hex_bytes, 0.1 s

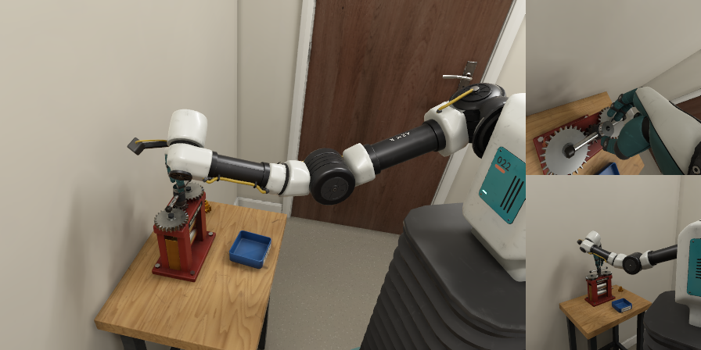R -189 534 722, 0 100 0, -40 0 92, 34, tips 15 23 124, 23 71 125, 6 71 125, -10 40 66, -21 39 60. Base. Camera 789, 3 57 82, 100 -4 0

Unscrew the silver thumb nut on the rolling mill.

8017FE823800800800C318018207FF8007BF8008007BF800800800800800800800800800800
